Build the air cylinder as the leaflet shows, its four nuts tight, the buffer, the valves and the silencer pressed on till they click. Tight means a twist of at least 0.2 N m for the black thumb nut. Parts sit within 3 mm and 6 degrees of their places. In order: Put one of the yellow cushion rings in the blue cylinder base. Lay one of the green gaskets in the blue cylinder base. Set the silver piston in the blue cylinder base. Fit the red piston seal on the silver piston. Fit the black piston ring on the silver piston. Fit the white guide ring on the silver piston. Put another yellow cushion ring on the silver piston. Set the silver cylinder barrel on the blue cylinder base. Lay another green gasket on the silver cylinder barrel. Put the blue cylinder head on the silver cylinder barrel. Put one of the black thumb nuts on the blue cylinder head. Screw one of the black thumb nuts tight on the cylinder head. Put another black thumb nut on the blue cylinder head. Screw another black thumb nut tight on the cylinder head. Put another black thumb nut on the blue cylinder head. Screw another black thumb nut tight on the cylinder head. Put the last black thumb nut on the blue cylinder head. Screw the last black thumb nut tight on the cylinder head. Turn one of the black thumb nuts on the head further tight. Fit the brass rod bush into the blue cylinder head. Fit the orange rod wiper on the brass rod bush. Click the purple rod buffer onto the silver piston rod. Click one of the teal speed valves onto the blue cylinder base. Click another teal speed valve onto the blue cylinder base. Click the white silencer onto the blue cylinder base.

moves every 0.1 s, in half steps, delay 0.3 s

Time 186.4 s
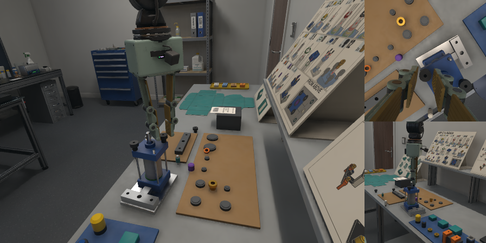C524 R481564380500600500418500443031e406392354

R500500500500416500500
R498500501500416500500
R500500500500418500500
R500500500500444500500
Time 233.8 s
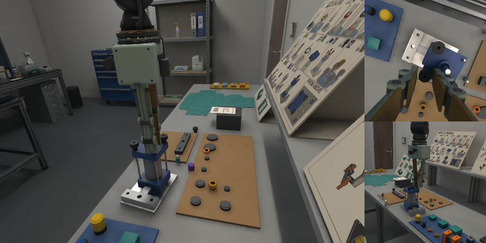C524 R476565366500600500500500600031e403389347

R500500500500416500500
R500500500500416500500
R500500500500416500500
R500500500500416500500
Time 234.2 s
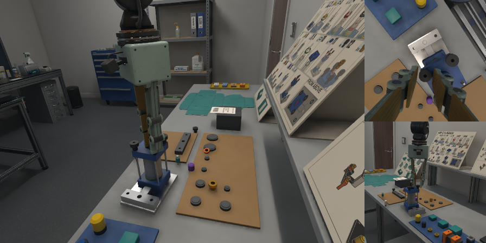C524 R476565366500600500442500582031e403389347

R500500500500416500500
R500500500499416498500
R500500500499416498500
R500500500500416500500
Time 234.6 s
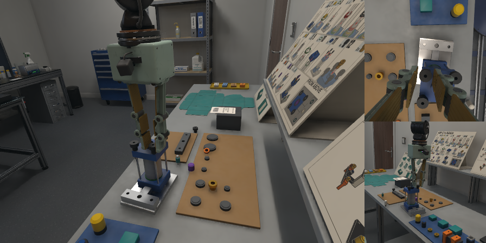C524 R476565366500600500406500534031e403389347

R499500498500416500500
R500500500500416500500
R500500500500416500500
R500500500500416500500
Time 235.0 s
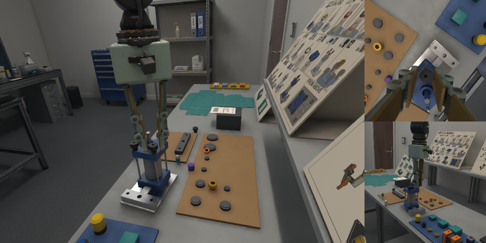C524 R476565366500600500404500473031e403389347

R500500500500416500500
R500498500500416500500
R500500500500416500500
R500500500500416500500
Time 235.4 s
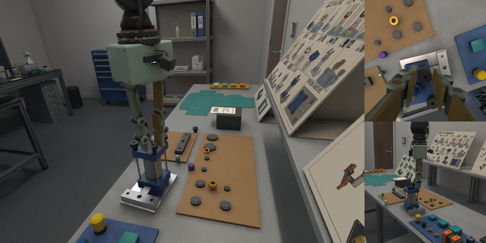C524 R476565366500600500431500427031e403389347

R500500500500424500500
R500500500500452500500
hold
hold
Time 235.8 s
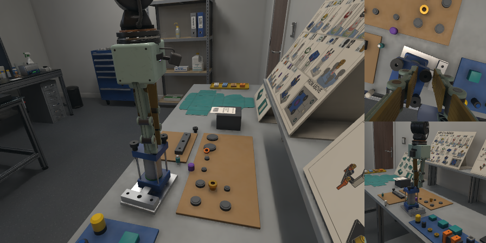C524 R476565366500600500493500400031e403389347

R500500500500502500483
hold
hold
hold
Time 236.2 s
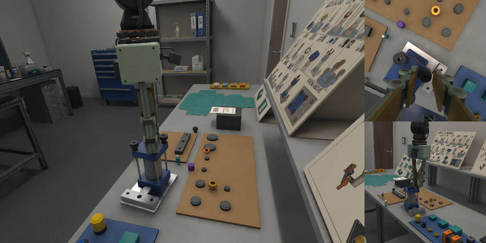C524 R476565366500600500507500400031e403389347

R500500500500508500500
R500500500500538500500
R500500500500568500500
R500500500500582500500
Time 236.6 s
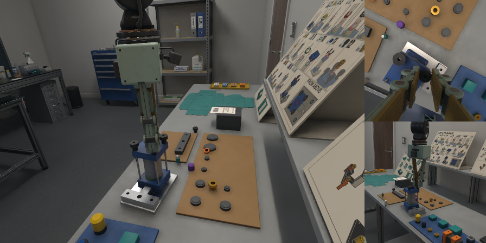C524 R476565366500600500506500400024e403389347

R500500500500584500500
R500500500500584500500
R500500500500584500500
R501500502500584500500
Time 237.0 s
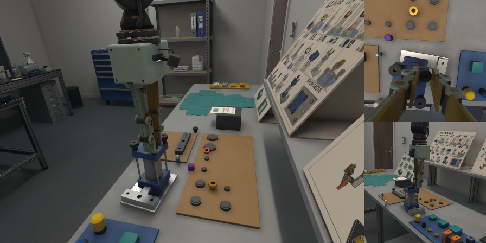C524 R476565366500600500460500408024e403389347

R501500502500584500500
R501500502500584500500
R500500500500584500500
R500500500500584500500
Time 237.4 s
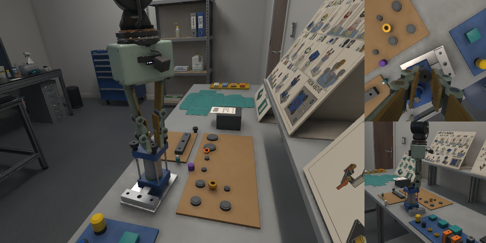C524 R476565366500600500419500442024e403389347

R500500500501584502500
R501500502501584502500
R501500502500584500500
R501500502502584499500
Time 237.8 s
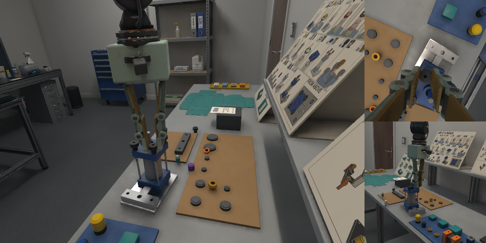C524 R476565366500600500400500507024e403389347

R500500500502584499500
R500500500502584499500
R501500502500584500500
R501500502500584500500
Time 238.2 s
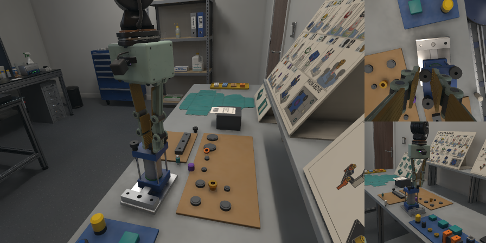C524 R476565366500600500423500563024e403389347

R501500502500584500500
R500500500500584500500
R500500500500584500500
R500498500500586500500
